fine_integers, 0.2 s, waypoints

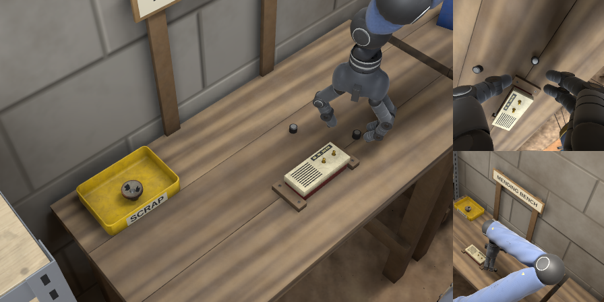R 539 -87 911, 0 0 -100, -87 -50 0, 61, tips 0 -42 169, 15 41 171, -15 41 170. Base. Camera 44 625 1820, 52 -39 -76, -63 -78 -3
53873,-8683,91061,-27171,15702,38,6122,0,-4244,16916,1517,4124,17063,-1517,4131,17025,0,0,0

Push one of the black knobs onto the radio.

54242,-10916,88923,-28068,14176,-34,6190,0,-4283,16979,1517,4149,17070,-1517,4141,17047,-2,10,-3
